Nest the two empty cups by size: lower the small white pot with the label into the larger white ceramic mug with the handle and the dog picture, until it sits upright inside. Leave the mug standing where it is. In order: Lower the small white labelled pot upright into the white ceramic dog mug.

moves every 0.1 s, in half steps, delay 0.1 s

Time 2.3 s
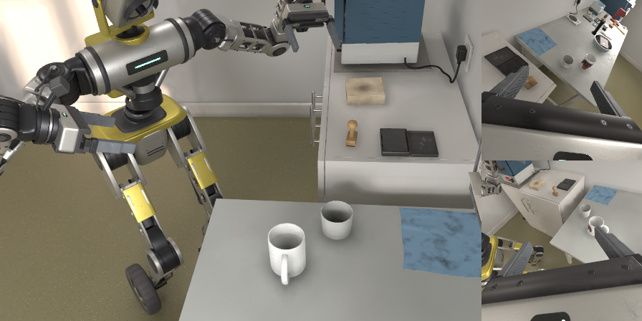C538 R428629444575552542551496414110e343648453 L534642543520550416407483468110e509674629

hold
L502516496
L504540491503500499500
L506566476505502498500
L506586463508502497500
L503592449511502496500
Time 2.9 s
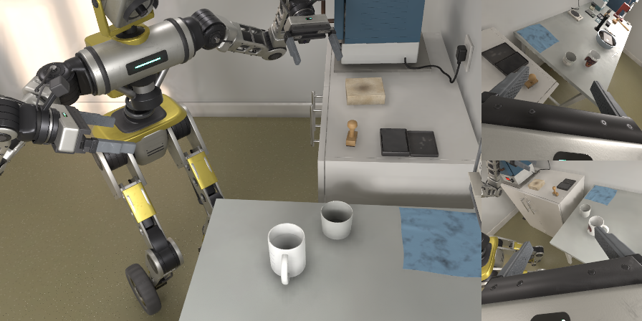C538 R428629444575552542551496414110e343648453 L535653540520552417406485468110e506677630

L502588437511502496500
L499578425508504497500
L497566415508504497500
L497550420508502497500
L497534435505500498500e556430479
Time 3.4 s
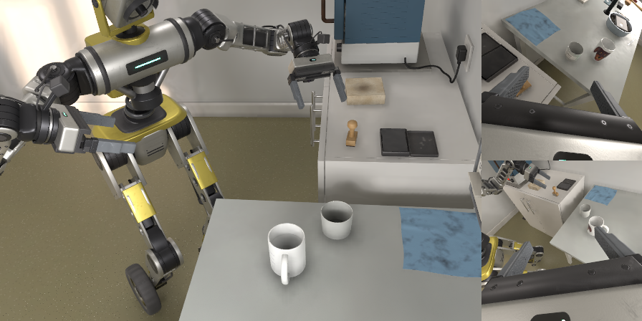C538 R428629444575552542551496414110e343648453 L535674521519558421405490470110e510674629

L496524446503500497500e550424481
L497522448505500498500e542456464
L501520445e526516442
L499520440504502500500e515562423
L494520436505502498500
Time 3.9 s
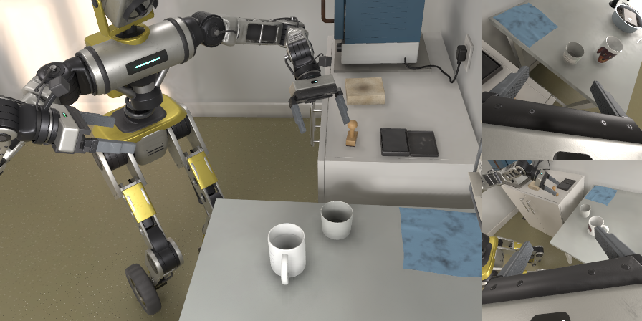C538 R428629444575552542551496414110e343648453 L534681506520561423405493470110e521664619

L493524424506502496500
L495528410508502497500e507542393
L494534401508502497500e501534386
L495538399508502497500
L498546403508502497500
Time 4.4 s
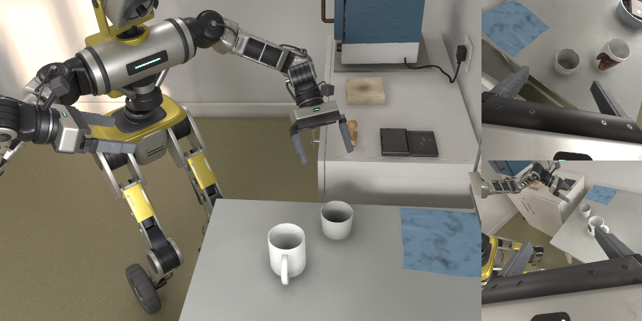C538 R428629444575552542551496414110e343648452 L532689480520567428404498472110e522680586

L504554408505502498500
L507554426
L507548450500500500500
L507532475
L506514492
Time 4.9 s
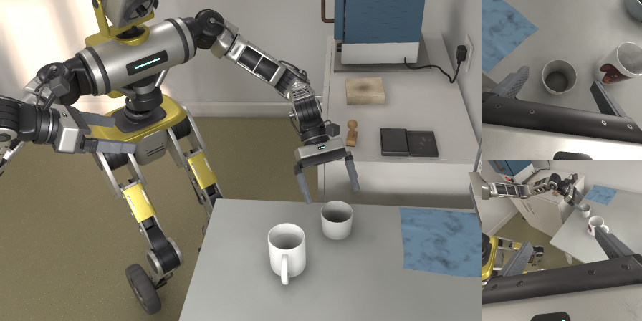C538 R428629444575552542551496414110e343648452 L533701463519569430404500473110e518683571

hold
hold
hold
hold
L502518490
L505534478
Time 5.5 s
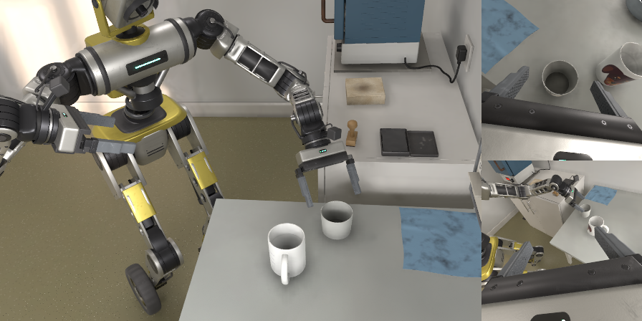C538 R428629444575551542551496414110e343648452 L534703462519568430404500473110e518684570

L505540474
L505534478
L503520488
hold
L500500500
